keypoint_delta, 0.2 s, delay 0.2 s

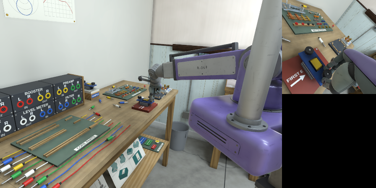R 89 399 1092, -1 100 -1, 13 1 99, 17, tips 15 32 122, 25 64 123, 5 64 122, -8 28 64, -17 31 56. Base. Camera 466, 2 32 95, 100 -5 0

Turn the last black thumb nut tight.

R498499500489501527517500477t502514495i498490498m500493497r500500500l500500501 B500500500
